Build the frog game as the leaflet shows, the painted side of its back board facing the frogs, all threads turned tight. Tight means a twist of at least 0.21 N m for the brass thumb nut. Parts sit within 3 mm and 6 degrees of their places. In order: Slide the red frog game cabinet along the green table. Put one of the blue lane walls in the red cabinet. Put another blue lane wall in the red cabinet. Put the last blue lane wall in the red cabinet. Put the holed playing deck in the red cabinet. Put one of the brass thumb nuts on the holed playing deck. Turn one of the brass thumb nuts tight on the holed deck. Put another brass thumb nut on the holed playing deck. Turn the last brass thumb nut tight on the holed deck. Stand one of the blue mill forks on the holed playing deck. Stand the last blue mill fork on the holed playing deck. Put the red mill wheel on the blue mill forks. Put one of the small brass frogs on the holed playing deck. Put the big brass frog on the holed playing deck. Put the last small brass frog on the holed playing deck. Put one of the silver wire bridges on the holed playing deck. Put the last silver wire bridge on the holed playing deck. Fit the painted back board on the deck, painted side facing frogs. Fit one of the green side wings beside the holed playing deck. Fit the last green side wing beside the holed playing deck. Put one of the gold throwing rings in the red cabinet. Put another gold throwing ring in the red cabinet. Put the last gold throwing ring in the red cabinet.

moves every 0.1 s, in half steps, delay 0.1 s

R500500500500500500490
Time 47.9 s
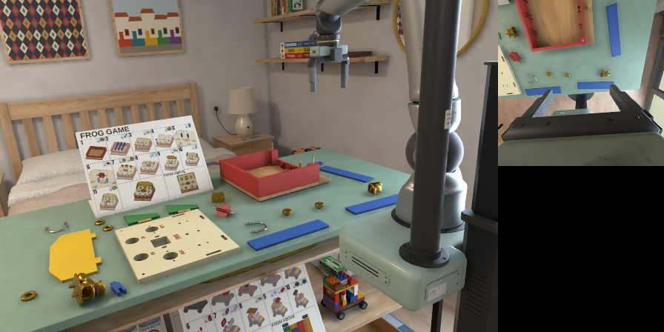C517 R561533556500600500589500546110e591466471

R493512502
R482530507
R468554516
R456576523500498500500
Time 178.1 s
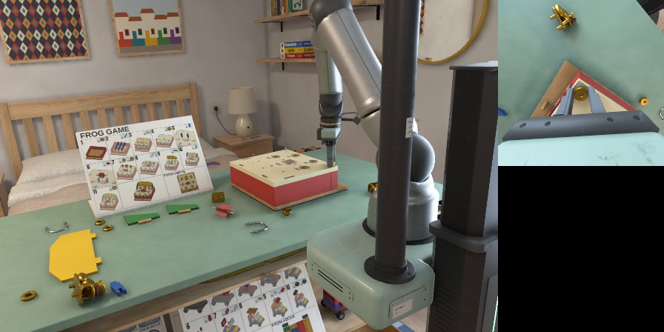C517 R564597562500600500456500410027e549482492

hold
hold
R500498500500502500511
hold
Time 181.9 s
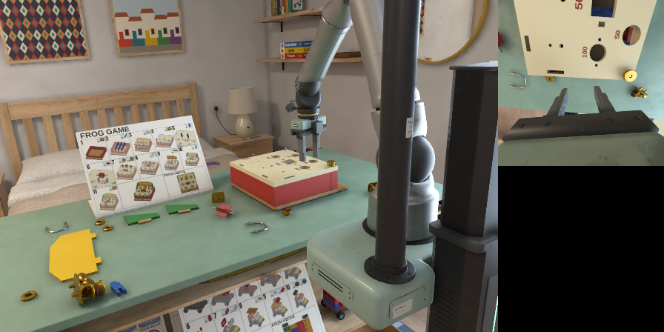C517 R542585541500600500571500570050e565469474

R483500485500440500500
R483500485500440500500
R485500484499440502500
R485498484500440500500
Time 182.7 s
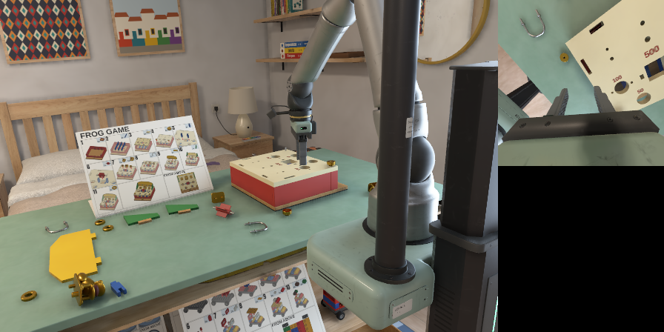C517 R535585534500600500486500599050e567469472

R485500484500440500500
R483500485500440500500
R483500485500440500500
R485500484500440500500
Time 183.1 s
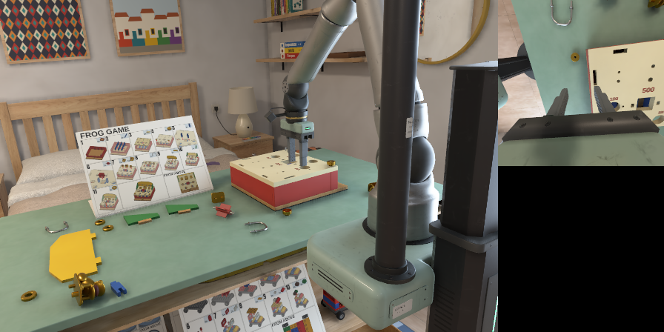C517 R531585531500600500443500582050e567468471

R485500484500440500500
R483500485500440500500
R483500485500440500500
R483500485500442500500
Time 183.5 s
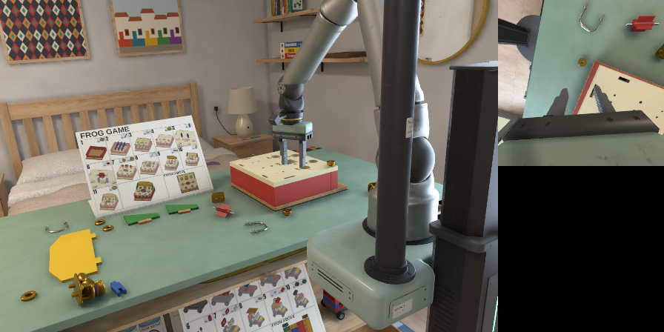C517 R528585528500600500412500548050e567468470

R483500485500440500500
R485502487500440500500
R486516485500442500500
R486536485499444502500
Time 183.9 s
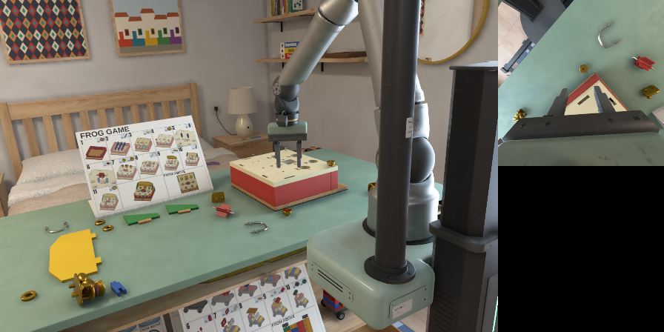C517 R524585524500600500400500503050e567468471

R490568490500460500500
R494594495500480500500e459528559
R497592498
R500574497500498500500
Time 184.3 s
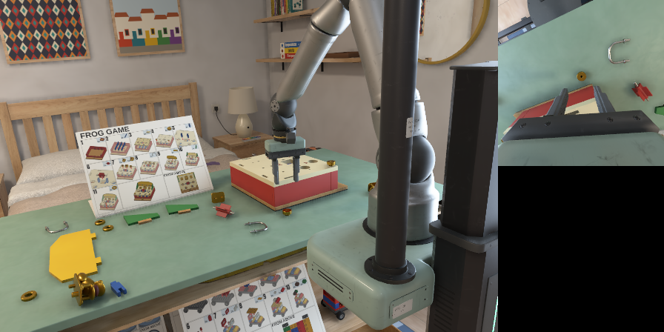C517 R522602522500600500402500478050e560474482

R501550498
R500530500
R500514500
R500506500
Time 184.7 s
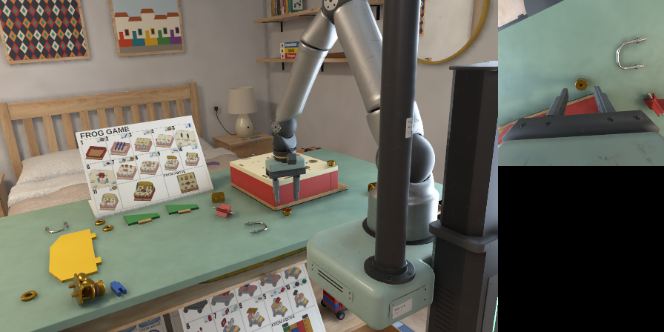C517 R522612522500600500403500478050e556477488

hold
hold
R500500500
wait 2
R500516500
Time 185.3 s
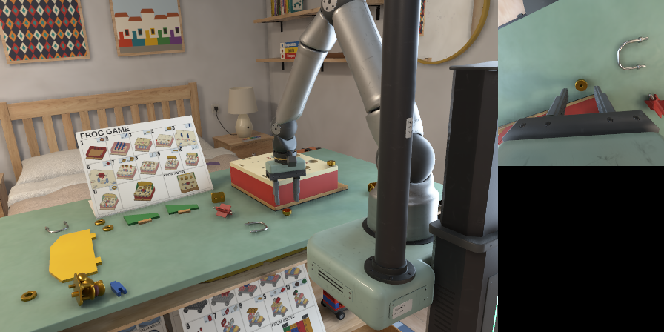C517 R522612522500600500403500478050e556477488

R499530502
R499534502
R500530500
R500526500
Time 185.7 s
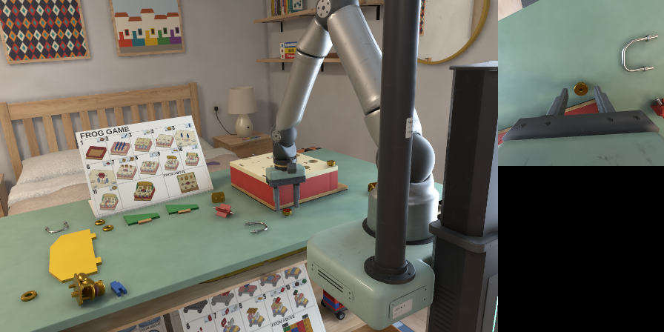C517 R522619522500600500403500478050e553481493

R500520500
R500510500
hold
hold
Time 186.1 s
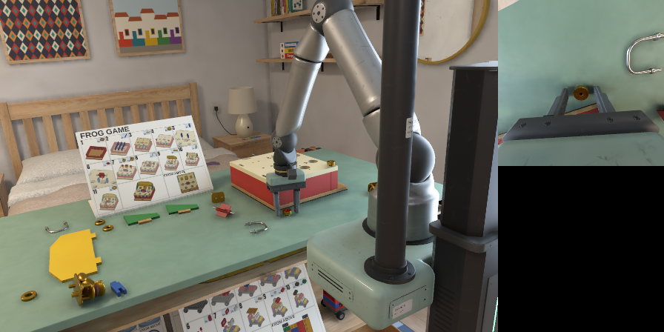C517 R522622522500600500403500478050e551482494

R500498500500500500465
hold
R500500500
hold
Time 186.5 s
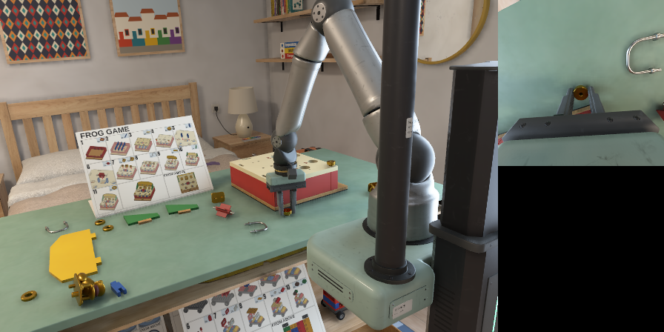C517 R522622522500600500403500478026e551482494

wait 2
R500480500
R500456500
R500428500500504500500
R500408503500506500500
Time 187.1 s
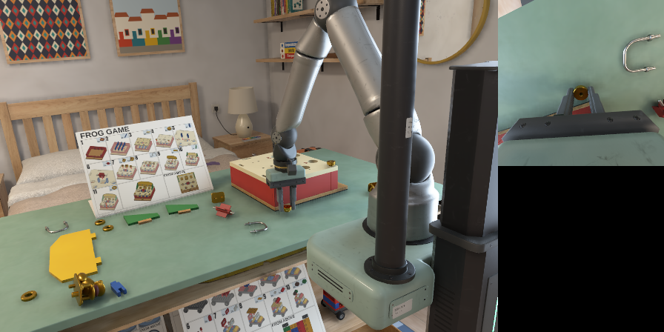C517 R522615522500600500402500478026e556477488

R501392506500508500500
R503390517500512500500
R504412552500516500500
R507444589498516499500
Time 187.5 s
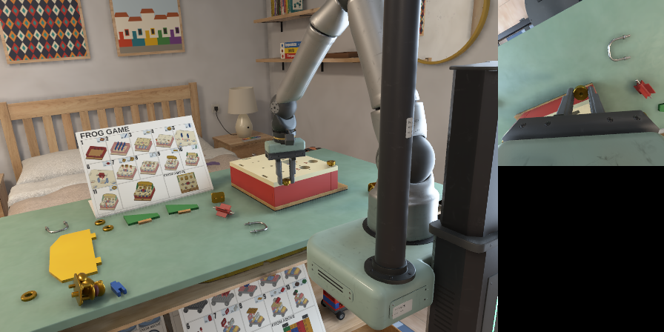C517 R523592526500600501401500486026e565470476

R507474612498516499500e489520549
R510492619500516500500e483530564
R509500620502514501500
R512502623502514501500
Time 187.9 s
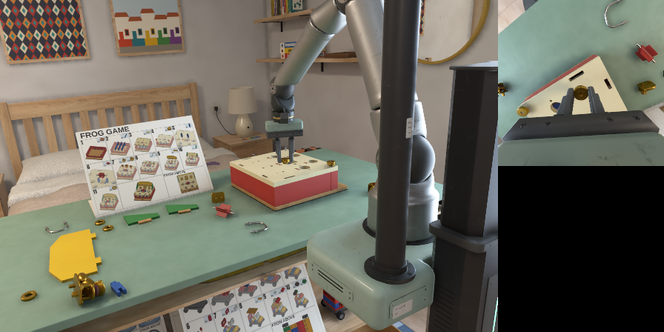C517 R525586550500600499400500498026e563476490

R510502621502514501500
R510500621501514498500
R510500619501514498500
R510500619502514501500
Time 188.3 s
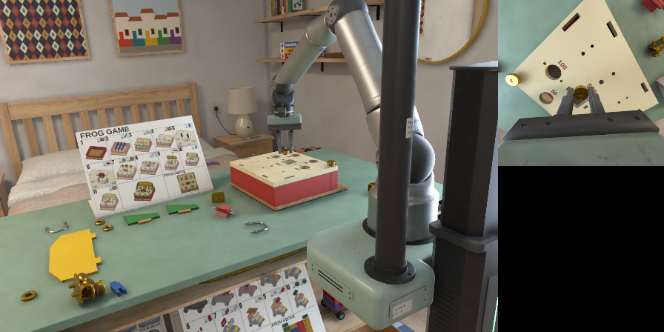C517 R527587577500600499400501509026e561488507

R510502621502514501500
R509502620502514501500
R509500613502514501500
R507500602503512500500
